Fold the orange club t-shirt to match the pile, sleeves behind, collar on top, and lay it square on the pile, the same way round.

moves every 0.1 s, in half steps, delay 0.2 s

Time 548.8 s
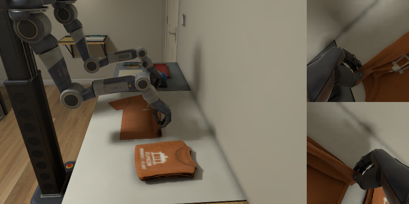C528 R507647470483598499598517506001t516543622i521559625m505559624r487555622l472556609e414605461 L501647575483598499402482495001t517457622i523441625m505441624r487446622l473444609e409605565

R523514502500500503500t502523489 L524514501500502503500
R523514502500502503500 L524514501501500504500
R524512501500502503500 L523512502
R521512501500500503500r500499500 L521512501500500503500
R521512501m500493498 L520512502
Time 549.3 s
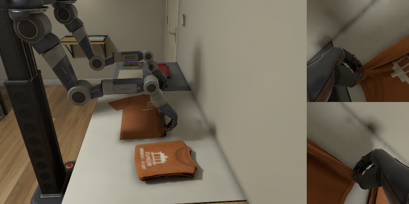C528 R515652471479598499598521506000t516544622i521559625m505559624r487555622l472556609e422602461 L508652575479598499402479495001t517457622i523441625m505441624r487446622l473444609e417601566

R520512502500500503500 L518512500
R518512500i499483494 L518512500500500503500
R517512502m500492497 L518512500
R516512500501500502500t502524488l501499500 L517512502
R516510500500500503500i499483493r500499500 L514512501501500502500
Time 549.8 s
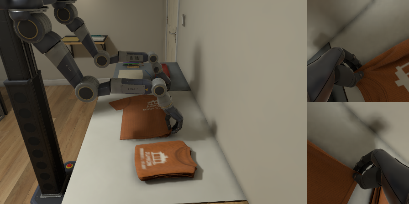C528 R521656471476597498597524506000t516544622i521559625m504559625r487554622l472556609e430598462 L514656576476597498403476495001t517457622i523441625m505441624r487446622l473444609e424597567

R516510500 L516510500
R514510501 L516510500498500501500
R511510501500500500500 L511508501498500501500
R506506501 L506504501
R500500500500500500500
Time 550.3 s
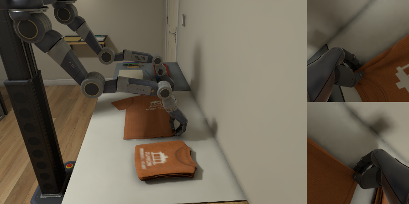C528 R525659472475597498597525506000t516543623i521559625m504558625r487553622l473555609e436593462 L519660576474597498404474495001t517457622i523441625m505441624r487446622l473444609e431592568

hold
R497496500
hold
hold
hold
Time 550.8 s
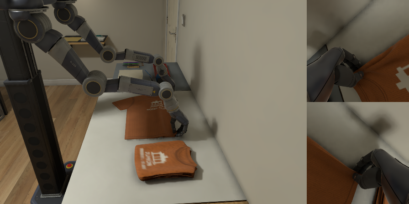C528 R526660472474597498596526506000t516543623i521559625m504558625r487553622l473555609e438592462 L520660576474597498404474495001t517457622i523441625m505441624r487446622l473444609e432591568

L494498499
hold
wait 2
R499498498 L500498500
R500498500t501517492i499487495m500495497r500502500l499502500 L501498502502500499500t500484492i498513495m500504498r500498500l499498500
R502496499500500497500t500500499i500497498m500501499r500507500l500506500 L501498502502500496500t499500499i498503498m499499500r500493500l499493500
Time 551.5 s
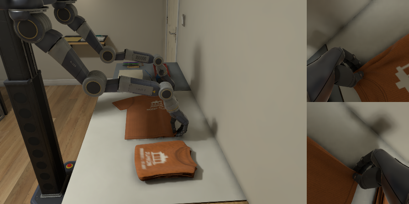C528 R526660472474597498596526506000t516543623i521559625m504558625r487553622l473555609e438592462 L520661576474597498404474495001t517457622i523441625m505441624r487446622l473444609e432591568

Rt499491502i500502500m500503501r500508500l500506500 L501496502t498510502i499498500m499497501r500492500l500494500
R500498500500500497500t499482502i500510500m500510501r500511500l500511500 L501496502499500496500t498517502i499490500m500491501r500492499l500489500
R503496500502500496500t499486502i500506501m500505501r500505500l500505500 L503494500501498494500t498513502i500494501m500495501r500496500l500495500
R503496500501500494500t500486500i500510500m500509500r500509500l501509500 L503496500t499513500i500490500m500490500r500490500l501490500
R504496499501500494500t500497500i500502500m500502500r500504500l500504500 L506496501501500494500t500503500i500498500m500498500r500495500l500497500
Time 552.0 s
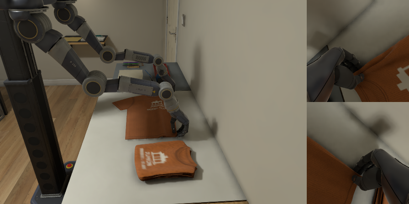C528 R527660472476597498597524506013t515534624i521562625m504563625r487562622l472563609e437592462 L521660576476597499403476495014t516467624i521438625m504437625r487438621l472436609e431591568

R504498499501500494500t500492500i500509500m500509500r500510500l500511500 L506496501t500508500i500491500m500491500r500490500l500490500
R504496499501500494500t500498500i500503500m500503500r500504500l500505500 L506496501501500494500t500502500i500497500m500497500r500496500l500496500
R506496501501500494500t500490500i500510500m500510500r500510500l500510500 L507494499501500494500t500509500i500490500m500490500r500490500l501491500
R506494501501500494500l500507500 L504494499501500494500l500493500
R506494501501500494500t500494500 L506494501499500493500i500495500
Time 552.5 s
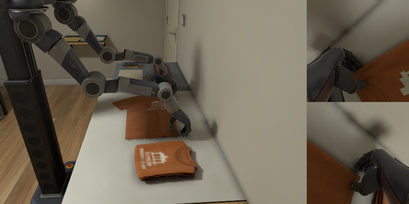C528 R529660472481598499598519506038t515521624i521573625m504573626r487573622l473576609e436593462 L523660577481598499402481494038t514480624i521426626m504426625r487426622l472424610e431592568

R504494499499500493500 L503494500501500492500
R503488500501500492500 L501490502501500492500
R500484500501500492500 L500484500499500493500
R500478500501500492500 L502476499501500492500
R500474500499500493500 L499474498501500492500
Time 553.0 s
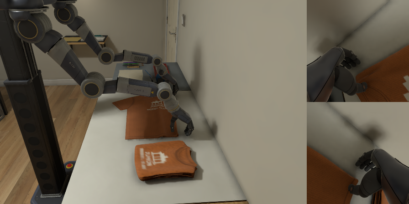C528 R532658472487599499599513506052t515514624i521580625m504580626r487580622l473582610e435594462 L525658577487599500401487494052t514486624i521420626m504419625r487419621l472417610e429593567

R498470501499500493500 L499472498499500493500
R496472501502500493500 L497470500501500494500
R494470499502500493500 L493470501501500494500
R487468497501500494500 L487468500501500494500
R480468498499500496500 L480468498501500494500
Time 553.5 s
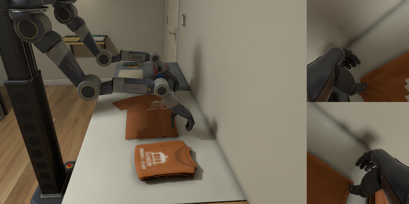C528 R532651472494600500600506506052t515514624i521580625m504580626r487580622l473582610e431597462 L526651577494600500400494494052t514486624i521420626m504419625r487419621l472417610e426596567

R473468499499500496500 L475468498501500494500
R469472497501500494500 L467474498
R467480498 L465480498500500497500
R465486498 L465486498
R463490499500500500500 L465490498
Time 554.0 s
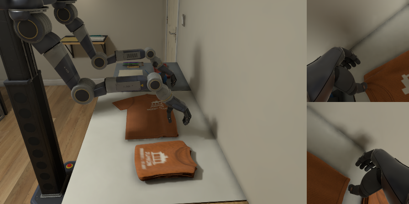C528 R527643472500600500600500506052t515514624i521580625m504580626r487580622l473583610e424601461 L521643576499600500400499494052t514486624i521420626m504419625r487419621l472417610e418600566

R460494499500500497500 L462492498499500498500
R456494497 L458494496500500497500
R452494495 L452494498
R449494495500500500500 L448494496
R446496498 L445494496
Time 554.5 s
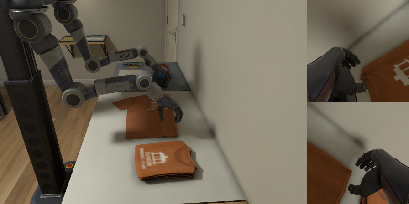C528 R517641471501600500600499506052t515514624i521580625m504580626r487580622l473583610e414605461 L511641576501600500400501494052t514486624i521420626m504419625r487419621l472417610e408605565

R442496499500500500500 L442496496499502498500
R438496497 L441498497
R437496495 L436498498500500500500
R432498496500500500500 L432498496
R434500495 L434498495
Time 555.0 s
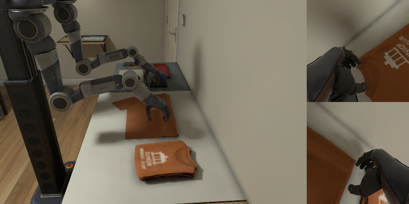C528 R502640470502600500600498506052t515514624i521580625m504580626r487580622l473583610e400609459 L496640575503600500400503494052t514486624i521420626m504419625r487419621l472417610e394609564

R458500496500500500500 L459498497
R486498499 L484500500
hold
hold
L500498500
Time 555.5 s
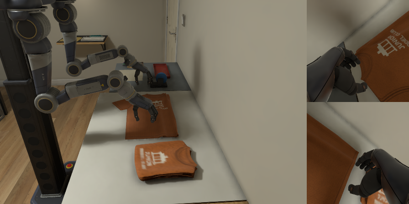C528 R489639469503600500600497506052t515514624i521580625m504580626r487580622l473583610e388609458 L483639574503600500400503494052t514486624i521420626m504419625r487419621l472417610e382609562

hold
R494498499
hold
hold
L500498500
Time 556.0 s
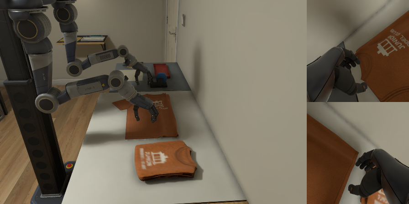C528 R490639469502600500600498506052t515514624i521580625m504580626r487580622l473583610e388609458 L484639574502600500400502494052t514486624i521420626m504419625r487419621l472417610e383609563

hold
hold
R490514500 L492514499
R486532501 L483532498
R486538501 L482538497
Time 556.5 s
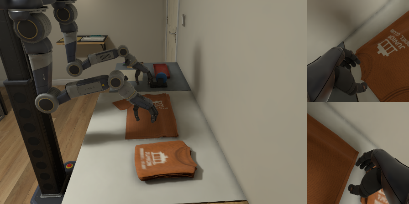C528 R490639469502600500600498506052t515514624i521580625m504580626r487580622l473583610e388609458 L484639574502600500400502494052t514486624i521420626m504419625r487419621l472417610e383609563

R487534500500500497500 L486534499500498497500
R489532499 L489532499
R490530500 L490530498500500500500
R492528499 L493528498
R494528499 L494528499
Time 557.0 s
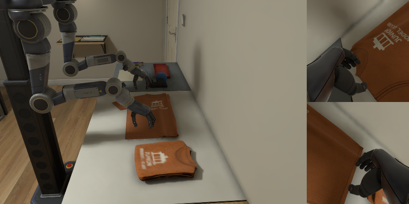C528 R487649469503600500600497506052t515514624i521580625m504580626r487580622l473583610e382609458 L480649574503600500400503493052t514486624i521420626m504419625r487419621l472417610e377609562

R494526499 L494526499
R494524499 L494524499
R494522499 L496522501
R497520500 L496520501
R497520500 L497518500
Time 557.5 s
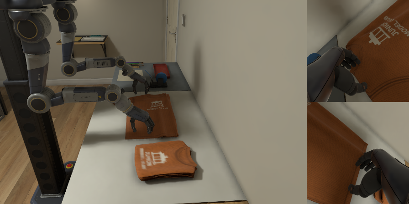C528 R485656469503600500600497506052t515514624i521580625m504580626r487580622l473583610e380609457 L479656574503600500400503494052t514486624i521420626m504419625r487419621l472417610e375609562

R497516500 L497518500
R497510500
hold
hold
hold
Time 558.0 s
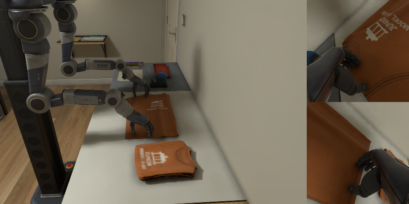C528 R485661469503600500600497506052t515514624i521580625m504580626r487580622l473583610e380609457 L479661574503600500400503494052t514486624i521420626m504419625r487419621l472417610e374609562

hold
R500498500 L500500500
hold
R500500500 L500500500
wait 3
R500500500 L499500498
R500504500 L499502498
R499508498 L499504498
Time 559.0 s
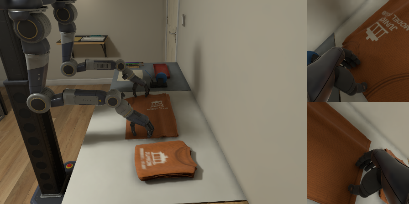C528 R485661469503600500600497506052t515514624i521580625m504580626r487580622l473583610e380609457 L479661574503600500400503494052t514486624i521420626m504419625r487419621l472417610e375609562

R497510500 L498504501
R497512500 L498506501t501500500
hold
R497510500
R497508500
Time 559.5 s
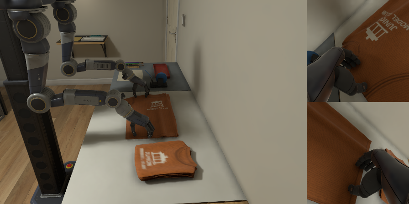C528 R485662470503600500600497506053t515513624i521580625m504580626r487580622l473583610e381609457 L479662574503600500400503494052t515487624i521420626m504419625r487419621l472417610e375609562

Rt501501500
hold
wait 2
Rt501504500i500499500m500499500r500494500l500494500 Lt500497500i500502500m500501500r500506500l500506500
R499508498t501509500i500496500m500497500 L499506498t500492500i500504500m500502500
R500508500t501516498i500492499m500495499 L502506499t501484498i500508499m500505499r500505500
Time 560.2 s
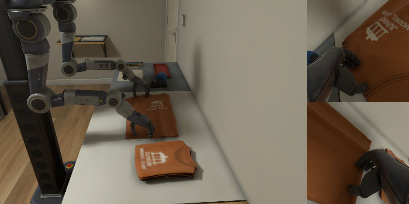C528 R486662470503600500600497506053t515513624i521580625m504580626r487580622l473582610e381609457 L479662574503600500400503494052t515487624i521420626m504420625r487419621l472417610e375609562

R502508499t502525495i500488498m500493498r500498500l500498500 Lt502475495i500512498m500507498r500503500l500503500
R503506500t502526494i500486498m500491498r500496500l500496500 L503504500t502475493i499514497m500509498r500504500l500504500
R502504499t501514497i500491499r500495500l500495500 Lt501487497i500509499r500506500l500506500
R500504500t500503500m500495500r500493500l500493500 L500502500t500498501m500505501r500507500l500507500
R499506498t499495503m500497501r500493500l500493500 L500502500t499505503i500500501r500506500l500506500
